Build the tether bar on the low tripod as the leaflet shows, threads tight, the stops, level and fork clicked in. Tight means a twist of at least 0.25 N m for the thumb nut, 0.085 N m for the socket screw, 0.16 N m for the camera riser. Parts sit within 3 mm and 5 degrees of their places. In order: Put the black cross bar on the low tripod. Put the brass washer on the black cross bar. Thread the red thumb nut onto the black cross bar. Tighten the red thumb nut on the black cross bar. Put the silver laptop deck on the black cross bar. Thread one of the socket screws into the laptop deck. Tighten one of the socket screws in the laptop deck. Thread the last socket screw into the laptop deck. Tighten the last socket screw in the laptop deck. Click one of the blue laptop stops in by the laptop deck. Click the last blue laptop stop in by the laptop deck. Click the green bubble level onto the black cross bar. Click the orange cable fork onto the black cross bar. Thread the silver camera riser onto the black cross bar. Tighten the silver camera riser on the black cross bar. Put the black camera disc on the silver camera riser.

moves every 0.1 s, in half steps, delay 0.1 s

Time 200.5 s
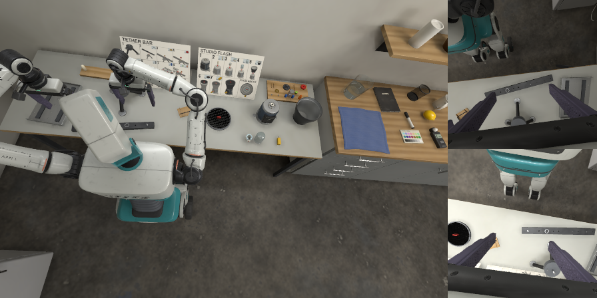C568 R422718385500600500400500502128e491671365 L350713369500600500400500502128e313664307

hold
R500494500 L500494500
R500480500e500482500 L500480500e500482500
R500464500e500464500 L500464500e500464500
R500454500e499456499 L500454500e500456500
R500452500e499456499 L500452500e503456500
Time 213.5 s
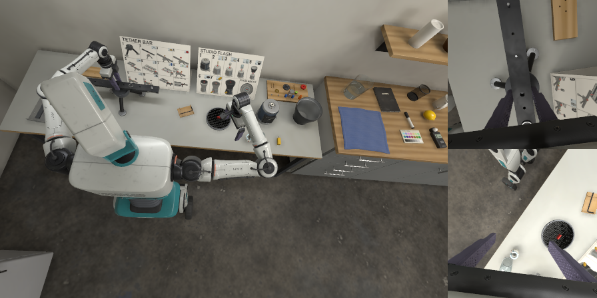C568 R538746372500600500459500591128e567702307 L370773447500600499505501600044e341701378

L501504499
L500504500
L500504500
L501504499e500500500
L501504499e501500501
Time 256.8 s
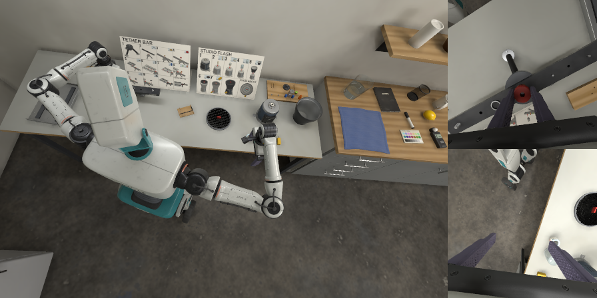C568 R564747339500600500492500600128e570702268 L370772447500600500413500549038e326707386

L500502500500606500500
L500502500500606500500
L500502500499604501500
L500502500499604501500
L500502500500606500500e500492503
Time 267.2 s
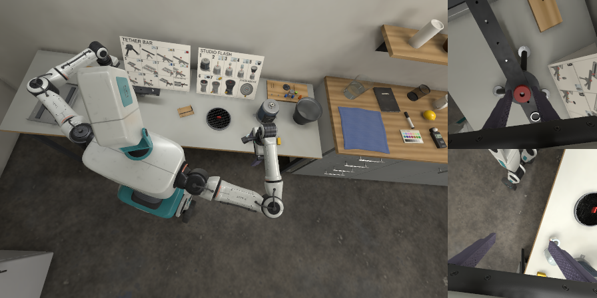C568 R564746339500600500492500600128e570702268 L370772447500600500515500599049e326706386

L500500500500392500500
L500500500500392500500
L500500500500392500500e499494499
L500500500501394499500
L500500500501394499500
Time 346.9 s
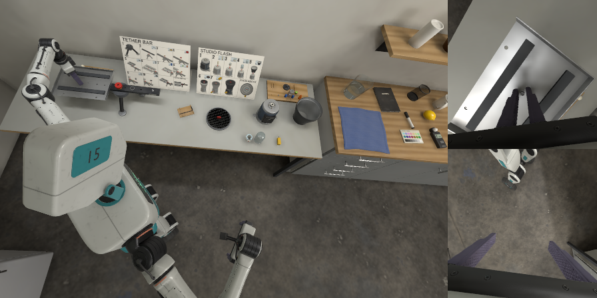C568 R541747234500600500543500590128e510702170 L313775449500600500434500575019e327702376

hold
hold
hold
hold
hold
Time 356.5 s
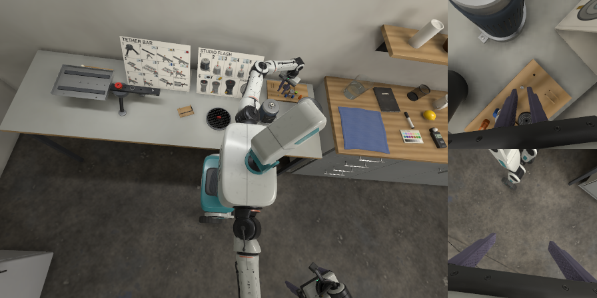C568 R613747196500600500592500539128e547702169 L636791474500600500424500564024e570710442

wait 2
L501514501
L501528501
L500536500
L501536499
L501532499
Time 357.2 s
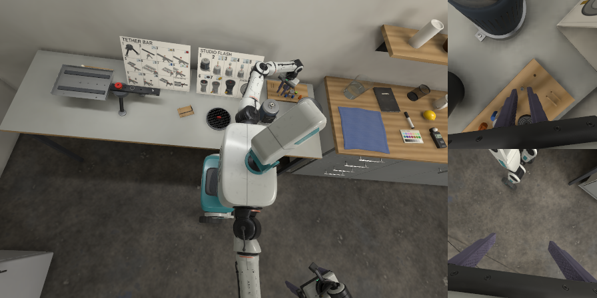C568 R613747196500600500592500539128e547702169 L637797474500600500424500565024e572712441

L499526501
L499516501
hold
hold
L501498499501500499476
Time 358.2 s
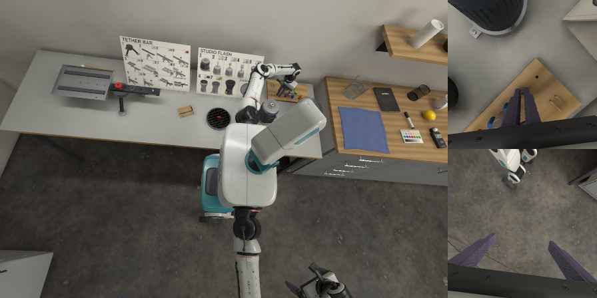C568 R613747196500600500592500539128e547702169 L637802474500600500424500565008e573713441

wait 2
L500480500
L500458500
L499436501
L496420498499498501500
L488412492499494501500
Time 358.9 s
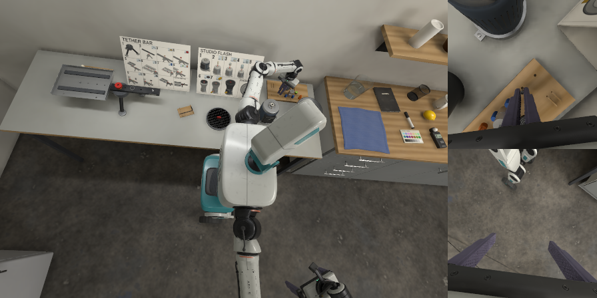C568 R613747196500600500592500539128e547702169 L637791474501600501424500564008e569709442

L478412487500490500500
L466416482500484500500
L456422478499478501500
L455430476499478501500
L458436476499480501500
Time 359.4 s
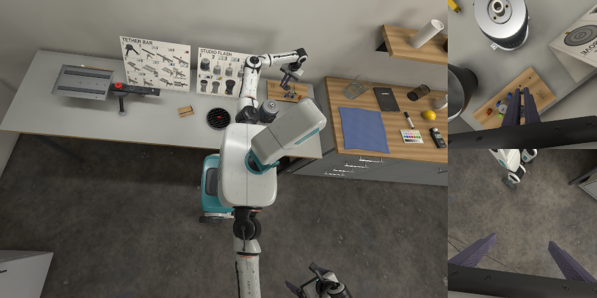C568 R613747196500600500592500539128e547702169 L629770471501600501416500554008e558704444

L464450481499482501500
L475466487499488501500e477500501
L488484492499494501500e490504501
Le500504503
hold
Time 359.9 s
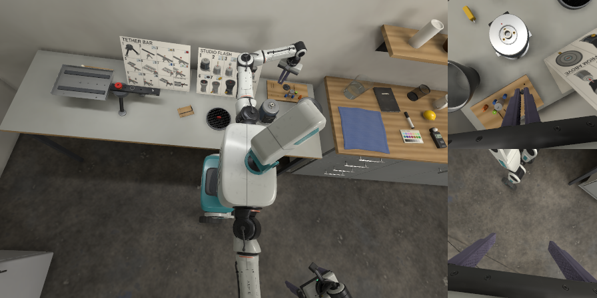C568 R613747196500600500592500539128e547702169 L621757466500600501409500542008e550702444

hold
B499500501
B495500504
B488500511
B479500520
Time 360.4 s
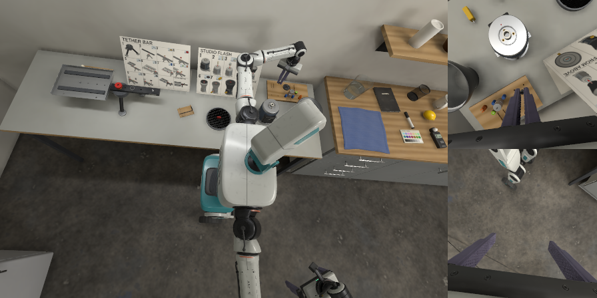C568 R613747197500600500592500540128e546702169 L619758467500600501409499542008e546702445

B471499528
R499498501 L496500501 B463499535
B456498542
L496498501 B450498548
R499500501 B444497553
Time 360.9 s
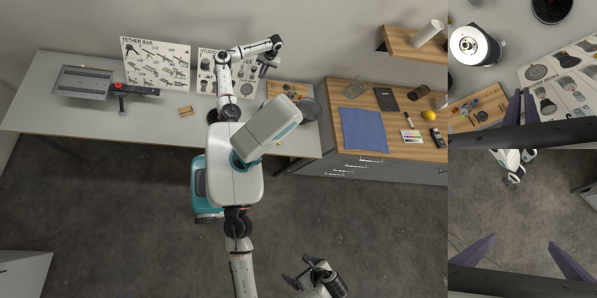C568 R607747208500600500586500551128e545702171 L577758476500600501404500530008e504702444

B440497558
B436496561
B433496564
B432496565
B432496566
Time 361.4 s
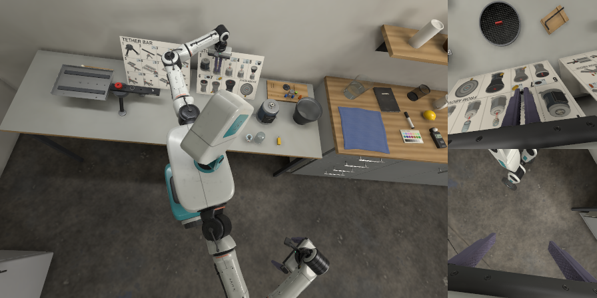C568 R595747223500600500573500568128e542702174 L510758480500600500400500509008e451702434

L500500500 B432496566
B434496564
B436496561
B440496557
B445497553
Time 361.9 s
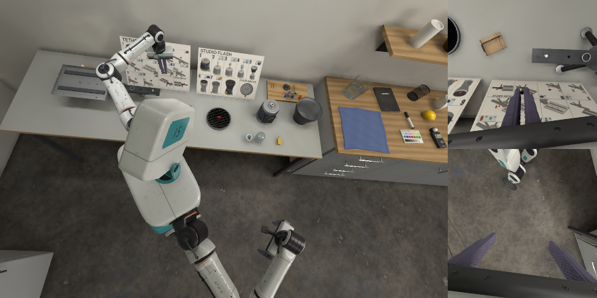C568 R576747237500600500554500584128e537702177 L430758465500600500401500484008e384702406

L503500500 B451498548
B457499542
B464499534
R501500499 L503500500 B472499527
B480500520
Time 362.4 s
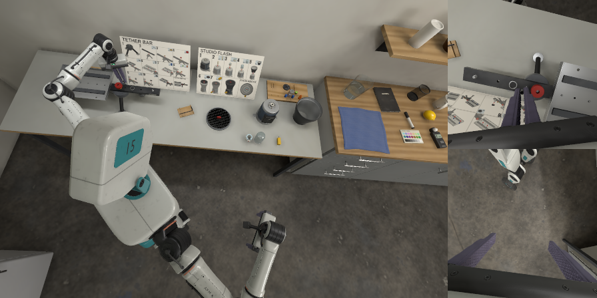C568 R562747244500600500539500592128e534702178 L379758443500600501406500467008e343702377

L504500502 B488500512
hold
hold
L480508510500484500500
L452518518500466500500
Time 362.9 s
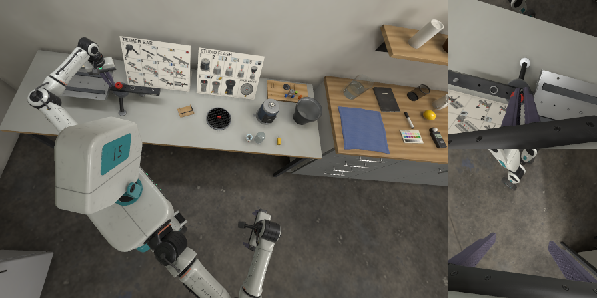C568 R559747245500600500535500594128e533702178 L368758437500600500407500464008e335702370

L426526525500450500500
L412530533501438501500
L406532535501434501500
L410532534501436501500
L432528526501452501500
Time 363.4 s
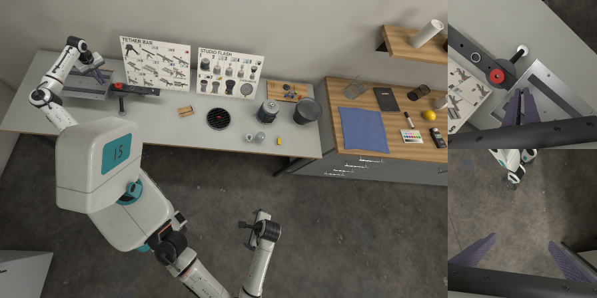C568 R559747245500600500535500594128e533702178 L348765445500600500435500424008e336702371

L456522517501470501500
L480512510501484501500
hold
hold
hold
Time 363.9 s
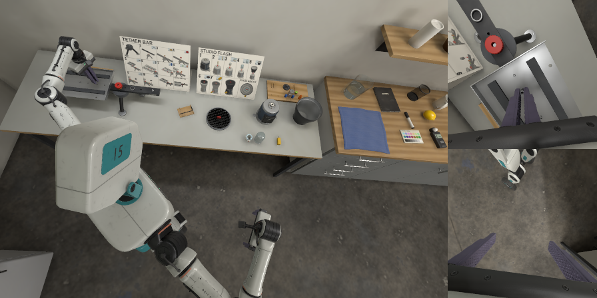C568 R559747245500600500535500594128e533702178 L338769449500600500458500409008e339703374

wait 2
L499502499
L499506499
L497510500
L497512500
L500512500
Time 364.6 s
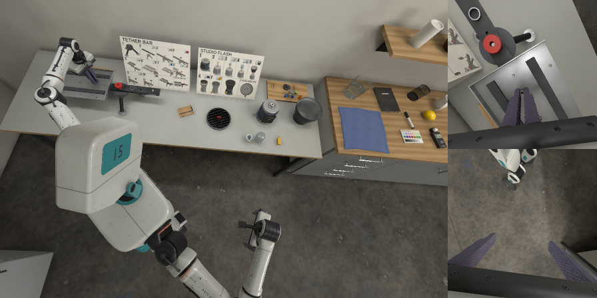C568 R559747245500600500535500594128e533702178 L337771449500600500458500409008e339703374

L500510500
L500510500
L500510500
hold
hold
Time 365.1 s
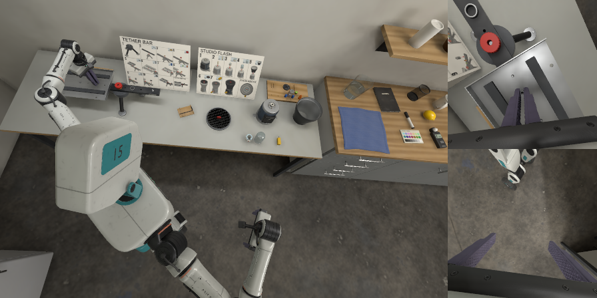C568 R559747245500600500535500594128e533702178 L337773449499600500458500409008e339703374

L501502501500546500500
L501502501500592500500
L501502501500606500500
L503502500500608500500
L503502500500610500500
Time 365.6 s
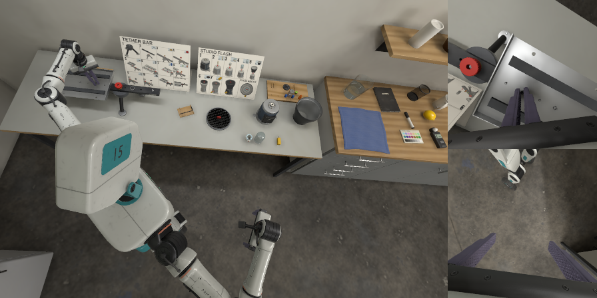C568 R559747245500600500535500594128e533702178 L337773449499600501407500462008e338703374

L503502500499610501500
L503502500499608501500
L503502500497608500500
L501502499497608500500
L501504499500608500500
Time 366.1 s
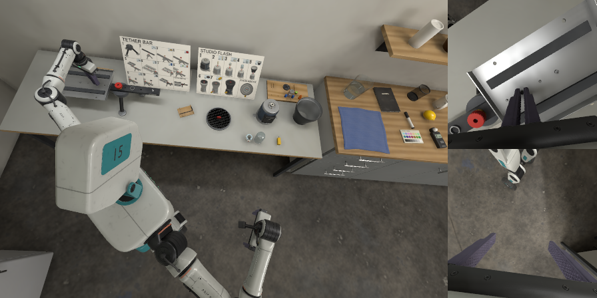C568 R559747245500600500535500594128e533702178 L337774449499600500420499560008e339703374

L500504500500608500500
L500504500497608500500
L500504500499606501500
L500504500500606500500
L500504500500608500500
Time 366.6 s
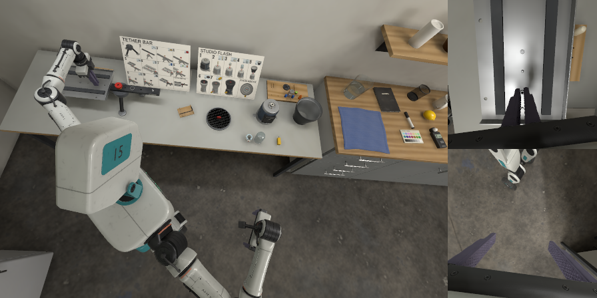C568 R559747245500600500535500594128e533702178 L337774449499600500510500599008e338703374

L500504500500608500500
L500504500500608500500
L499504501499608501500
L499504501499608501500
L499504501500600500511
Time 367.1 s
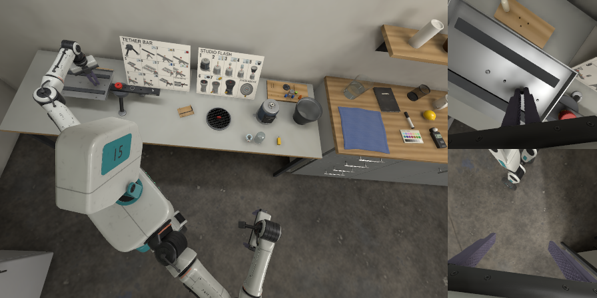C568 R559747245500600500535500594128e533702178 L337774448499600500591501542008e338703373

L500504503499562499500
hold
R500500503 L501504501500502500500
L499500499501492501500
L499498499501454501500
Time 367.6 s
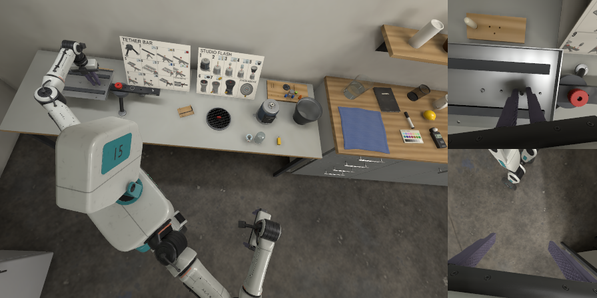C568 R559747245500600500535500594128e533702178 L337774449499600500598501518019e338703373

L500498500500414500500
R500500500 L501500501501396499500
L500500500501392499500
L500498500500392500500
L500500500500392500500
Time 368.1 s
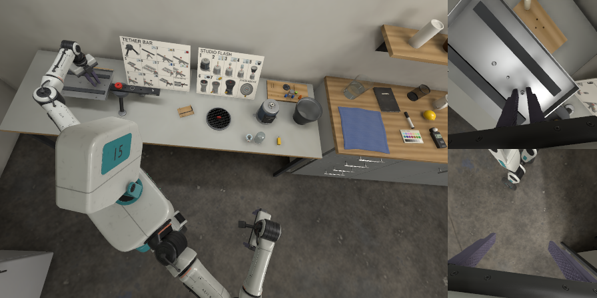C568 R559747245500600500535500594128e533702178 L337774448500600500552500585019e338702373

L500502500500392500500
L499500501500392500500
L500498500500394500500
L500498500500394500500e499504501
L500500500500392500500
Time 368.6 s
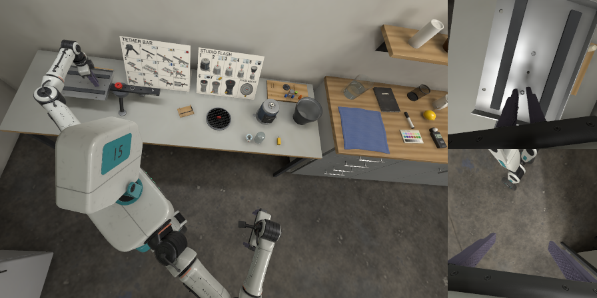C568 R559747245500600500535500594128e533702178 L337774449499600500446500584019e338703373

L500500500500392500500
L500500500500392500500
L500500500500392500500
L500500500500394500500
L500500500500394500500
